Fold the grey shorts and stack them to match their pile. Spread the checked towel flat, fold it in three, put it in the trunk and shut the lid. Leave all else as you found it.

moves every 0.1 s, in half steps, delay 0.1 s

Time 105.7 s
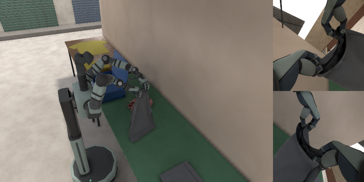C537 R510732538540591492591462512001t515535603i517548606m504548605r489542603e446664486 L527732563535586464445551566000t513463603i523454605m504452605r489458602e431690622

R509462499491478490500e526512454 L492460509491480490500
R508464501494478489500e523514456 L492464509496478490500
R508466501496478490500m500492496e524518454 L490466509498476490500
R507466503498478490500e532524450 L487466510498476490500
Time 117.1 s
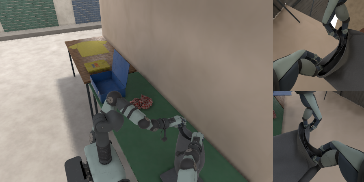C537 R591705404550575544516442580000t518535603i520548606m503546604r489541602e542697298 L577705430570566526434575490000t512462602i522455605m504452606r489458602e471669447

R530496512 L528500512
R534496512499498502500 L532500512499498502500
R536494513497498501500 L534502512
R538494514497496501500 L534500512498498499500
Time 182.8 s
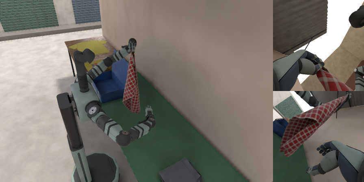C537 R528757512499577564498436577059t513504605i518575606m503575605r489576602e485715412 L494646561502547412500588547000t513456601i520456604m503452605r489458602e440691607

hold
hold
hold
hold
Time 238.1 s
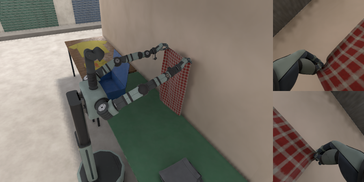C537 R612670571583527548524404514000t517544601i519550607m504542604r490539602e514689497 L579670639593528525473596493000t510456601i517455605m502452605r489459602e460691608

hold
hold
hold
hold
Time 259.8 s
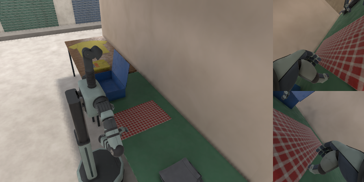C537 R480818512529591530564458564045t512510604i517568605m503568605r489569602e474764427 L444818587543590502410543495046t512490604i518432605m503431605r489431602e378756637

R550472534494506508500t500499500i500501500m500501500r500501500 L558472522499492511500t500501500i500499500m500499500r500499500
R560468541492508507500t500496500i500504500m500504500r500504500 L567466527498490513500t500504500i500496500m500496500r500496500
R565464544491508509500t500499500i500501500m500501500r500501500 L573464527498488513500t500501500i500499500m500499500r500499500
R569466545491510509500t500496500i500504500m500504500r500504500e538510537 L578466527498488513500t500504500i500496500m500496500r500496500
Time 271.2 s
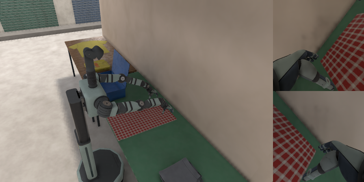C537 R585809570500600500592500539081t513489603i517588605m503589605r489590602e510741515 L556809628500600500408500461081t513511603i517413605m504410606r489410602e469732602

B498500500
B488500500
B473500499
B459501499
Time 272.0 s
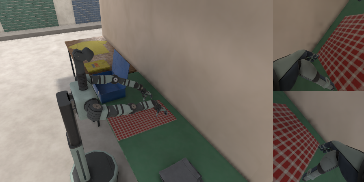C537 R562809558500600500592500539081t513489603i517588605m503589605r489590602e485741502 L533808617500600500408500461081t513511603i517413605m504410606r489410602e444730590

R496502498 B455500499
R501504498 L502504501 B468501499
B483500500
hold
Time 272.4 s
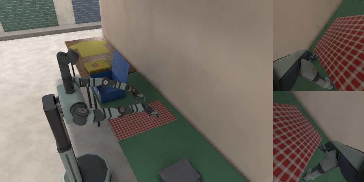C537 R545809549500600500592500539081t513489603i517588605m503589605r489590602e471741496 L517809608500600500408500461081t513511603i517413605m504410606r489410602e430732583

hold
hold
hold
hold
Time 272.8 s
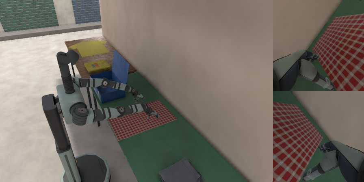C537 R547810550499600500592501539081t513489603i517588605m503589605r489590602e471741496 L518810609499600500408499461081t513511603i517413605m504410606r489410602e431732583

hold
hold
hold
R495498497
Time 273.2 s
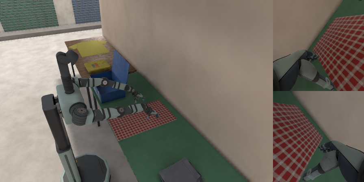C537 R546809550500600500592500539081t513489603i517588605m503589605r489590602e471741496 L517809609500600500408500461081t513511603i517413605m504410606r489410602e431731583

hold
R492494494501500498500t500501500i501500500m500499500r500499500 L489496499t500499501i500499500m499500500r500501500
R482494487502498496500 L476498499501504498500m499501500
R470500479502496496500t500503501i500499501m500497500r500497500e523524426 L463500498500508496500i500501500
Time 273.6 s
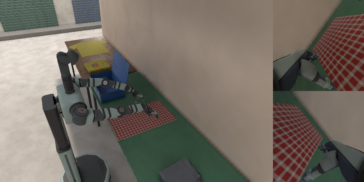C537 R546809550501600500592500539081t513490603i518587605m503589605r489589602e473743491 L517809609500600500408500461081t513510603i518412605m504410606r489410602e430728586

R457506470503492495500t500502501 L449502495502512492500t500498501r500503500
R447506467505490494500t500504501m501500500r500500499 L436504495502514492500t500497501i500502501r500501500
R437506465506488492500i500498500m500497500r500498500 L420506494501518489500t500496501i500503501m500503500r500503500
R430506461507486490500t500505501i500497501m500499500r500495500 L411508490500522487500t500496501m500504500r500504500
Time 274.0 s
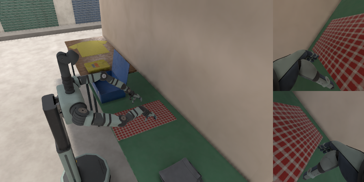C537 R539810545504600502590495543081t513492604i518586605m503587605r489587602e476748475 L508810609504600501405505469081t513508604i517414605m503411606r490413602e426719595

R426508460508484488500t500501500i500499500m500500499r500497500e489528403 L409510487502524487500t500496500i500504500m500504500
R426510460508484488500t500503500i500496500m500498500r500497500e484524410 L410512483501524489500t500497500i500504500m500504500r500504500
R426512460507484490500t500504500i500496500m500495500r500496500e480516417 L412512479501522489500t500496500m500504500r500505500
R426512460507486490500t500504500i500496500m500494500r500495500e480508423 L417512478500522487500t500496500i500503500m500504500e460504541
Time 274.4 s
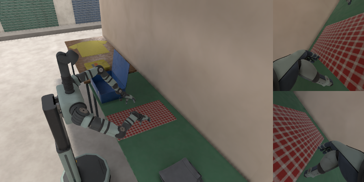C537 R525812537512599508585486551075t513496605i517583606m503585605r489584602e475753453 L490812606514599501402514485073t513503605i517419606m503416606r490417602e417711607

R425512461508486488500t500504500i500496500m500495500r500495500e477504429 L420514472500522487500i500503500m500504500r500505500e465514536
R424514460508486488500t500503500i500496500m500495500r500496500e474504434 L422516469502520487500t500497500i500503500m500504500r500504500e470520530
R425512463508490488500t500501500i501500500m500499500r500497500e473506442 L427514462503510486500t499497500i500503500m500504500
R425514463510496489500t500509500i500496500m500497500r500497500e472512453 L428512456502500483500t500499500i500499500m500500499r500503500
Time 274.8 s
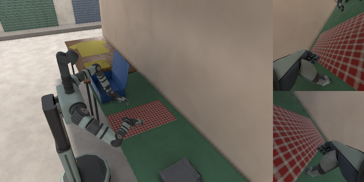C537 R510815528519597514577476559064t513501605i517577606m503579605r490578602e470754437 L474815601523597500403523500065t513499605i517422606m503421606r490423602e409712614

R422514464511500487500t500501500i500499500e469518463 L428514451499494484500t500490500i500504500m500502500r500502500
R419514465511502487500t500502500r500498500e467526473 L427514449499492484500t500500499i500500499
R421514466511502487500t500509500i500494500m500495500e464534482 L429514445502492483500t500499499i500503499m500505500r500501500
R421516466511502486500t500501500i500499500m500498500r500498500e461542490 L429516445502490483500t500499500i500501500m500502500r500502500e475606501
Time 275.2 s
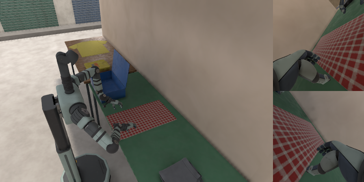C537 R491819520528594522574465558058t513505605i518576606m503576605r490575602e461760427 L457818590536593501407536497057t513494605i517425605m503424605r490425602e404727618

R423518467511502486500e456548494 L431518446500492482500t500499500r499500500e453622500
R425520468511502486500t500504499i500497500m500497500r500498500e453548497 L432522449500492482500t500498500i500503500m500502500r500502500e420634501
R433522469509502487500t500499500i500499500m500498500e454542498 L438524454502490483500t500497500m500501500r500502500e384630497
R442524474508502488500t500502500i500498500e457536501 L444524464503488486500t499500500i501500500r501500500e367616486
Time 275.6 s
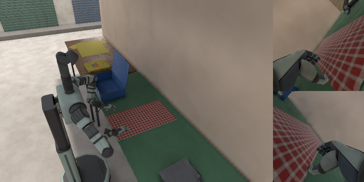C537 R476823513537588529570453554050t513510605i518572606m503572605r490573602e451769425 L443823579546589504412546490054t513493604i517427605m503426605r489427602e388754618

R448528475507502490500t500498500i500499500m500499500r500499500e456534499 L450526471503486486500t500499500i500501500m500503500r500501500e370600470
R451536476507502490500e446536496 L453536473502484487500i500501500r500501500e381590451
R455542478507502490500e438534494 L454542475503484488500i500502500m500502500e397576441
R464538482505502494500e444526495 L462538482503486490500r500501500e423556443
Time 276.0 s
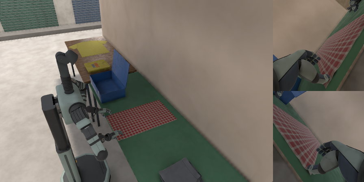C537 R465830508544584532567446551050t513508605i518571606m503571605r490572602e440776425 L433830574553584511418554482050t513492604i517429605m503429605r490428602e362773609

R475528488504502495500e458518495 L471528486501490494500e449536455
R487516494 L486516491501494498500e474518476
Le493506492
L500500500
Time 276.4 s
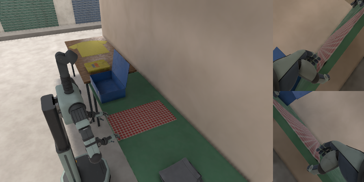C537 R461835506547582534566442548050t513508605i518571606m503571605r490572602e434779424 L428834572555582516421557477050t513492604i518429605m503429605r490429602e356778603

hold
hold
R499504497 L498504499
R499508497 L498508499e494504495
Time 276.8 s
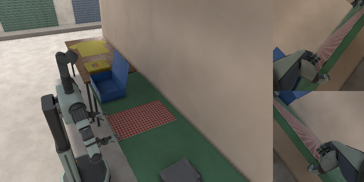C537 R461835506546582534566442548050t513508605i518571606m503571605r490572602e434779424 L428835572555582516421557477050t513492604i518429605m503429605r490429602e356778603

R498510499 L499510497e488504492
R500510500 L499510497e488504492
R500510500 L498510499e490504493
R500508500 L498508499e492504494
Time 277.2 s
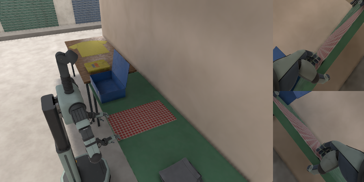C537 R461837506546582534566442548050t513508605i518571606m503571605r490572602e434779425 L429837572555582516421557477050t513492604i518429605m503429605r490429602e353779602

R498506499 L498506499e494502495
Le498502499
hold
L498498499
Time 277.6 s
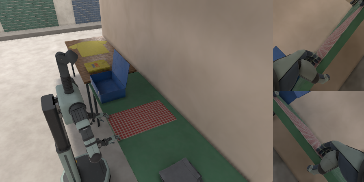C537 R461838506546582534566442548050t513508605i518571606m503571605r490572602e434780425 L429838572555582516421557477050t513492604i518429605m503429605r490429602e353779601

hold
R502502501 L500502500
R504504502 L504504502e495500496
hold
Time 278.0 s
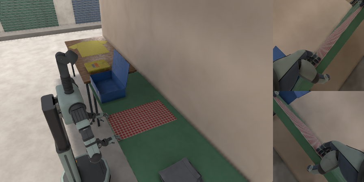C537 R461838506547582534566442548050t513508605i518571606m503571605r490572602e434780426 L429838572555582516421557477050t513492604i518429605m503429605r490429602e352779601

L500502500
Lm500501500
hold
Rt500501500m500498500r500498500 Lt500499500i500502500m500502500r500501500
R498502499t500502500m500499500r500496500 L496500498t500496500m500501500r500504500
R495500497t500508500i500496500m500498500r500495500 L495500497t500491500i500505500m500503500r500506500e488502497
R489500495t500502500i500498500m500497500r500498500 L491498496t500498500i500503500r500502500e482502496
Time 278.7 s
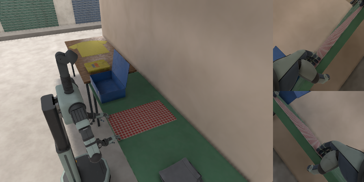C537 R462838506547581534566442548049t513509605i518571606m503571605r490569602e434780426 L429838572555582516421557477048t513490604i518429605m503429605r490431602e351779600

R486498493t500503500i500496500m500495500r500498500 L487496494t500497500i500503500m500502500r500503500e480500495
R486496493t500501500i500496500m500495500r500498500 L486496493t501488498i500509499m500505499r500503500e483500494
R486496493t500503500i500496500m500495500r500497500e487500491 L487496494t500498500i500503500m500503500e483500494
R489498495i500495500m500496500e487500491 L491498496i500504500m500505500e485500495
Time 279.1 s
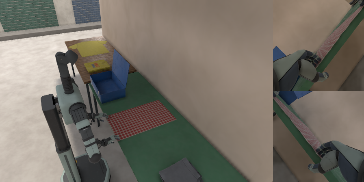C537 R459838505547582534566442548042t513513605i518568606m503567605r490566602e432780424 L427838571555582516421557477035t513481604i518434605m503432605r490435602e347779599

R493498496t500505500i500497500m500499500r500496500 L491500496t500498500i500503500m500501500r500503500e487500494
Rt501513498i500492499m500496499r500496500 Lt500503500i500503500m500503500r499500500e493500496
R498500499t500499500i500498500m500498500r499500500 Lm500503500r500499500
R498500499i500499500m500498500r500502500 Lr500499500
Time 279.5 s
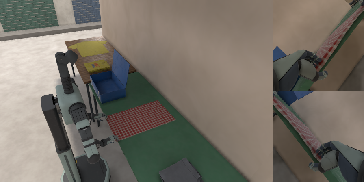C537 R458837504547582534566442548030t513521604i518563605m503565605r490562602e431780424 L425838570555582516421557477034t513482604i518436605m503434605r489437602e346779598

Rr500502500 Lm500503500
Lm500504500
Rt500499500m500498500
L498500499499500497500
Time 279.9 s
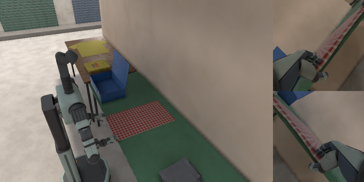C537 R458837504547582534566442548037t513515605i518564606m503565605r490564602e431780424 L425838570555582516421557477036t513485604i518437605m503435606r490436602e346779598

R500502500502500496500i500499500 L498502499500500496500i500499500
R500504500505500494500e484506501 L500504500502500492500e491506487
R498506499506500492500m500498500e475510501 L500506500503500490500e487508480
R498508499507500490500 L500508500503500488500m500503499
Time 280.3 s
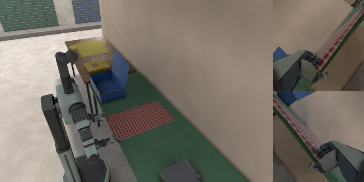C537 R458838504549579536564439547036t513515605i518564606m503564605r490564602e430780424 L426838570559579517424561478036t513485604i518436605m503436605r490436602e345780597

R500508500511500487500e475514510 L500508500505500485500e493514474
R502508501511500487500m500497500e472514511 L502508501505500485500e492514471
R502508501511500487500i500498499m500497500e471514513 L502506501503500484500e493514470
R502508501511500487500e472514515 L502506501503500484500
